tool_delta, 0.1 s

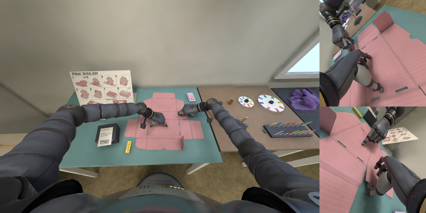R 184 677 441, -18 97 18, -98 -19 3, 31, tips 16 15 107, 16 77 108, 6 44 74, -10 40 66, -22 39 60. L -3 686 361, 1 100 1, -100 1 -1, 71, tips 15 13 122, 15 -102 125, 6 -44 73, -10 -40 65, -22 -39 59. Base. Head 2 52. Camera 1499, 0 79 62, 100 0 0

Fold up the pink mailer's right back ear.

R496515485500500500498t499502499i500500500m500500499r500500499l500500500 L501502508499501500485t500495502i500500500m500500500r500500500l500500500 B500500500 E499500
